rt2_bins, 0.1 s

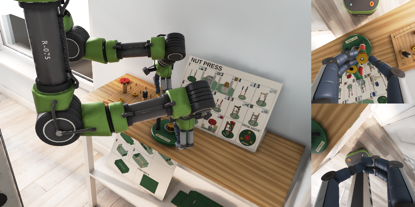R 422 -256 177, 0 0 -100, -28 -96 0, 0, tips 0 -4 128, 12 4 130, -12 5 130. L 514 10 201, 0 0 -100, 12 99 0, 25, tips 0 21 144, 12 -20 146, -12 -20 146. Base. Camera -32 -770 770, 47 69 -55, 85 -52 7

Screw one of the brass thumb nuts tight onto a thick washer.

0 128 128 128 128 128 128 255 128 128 128 128 128 128 128 128 128 128 128 128 128 128 128 201 128 129 129 128 128 128 128 128 128 128 128 128
